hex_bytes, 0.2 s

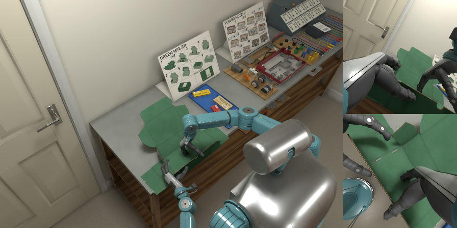R 120 1283 806, 54 77 -35, -64 64 43, 96, tips 15 -12 123, 22 108 123, 3 108 124. L 28 1268 734, 25 21 95, 95 15 -28, 86, tips 18 5 124, 21 -96 125, 4 -96 125. Base. Camera 1336, 0 76 64, 100 0 0

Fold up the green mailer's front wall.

7EF81689B54280581A0007FD8148097FA7CB81A80073A8478008008008038078044417FB7F37FA8008008008008008007FC800800
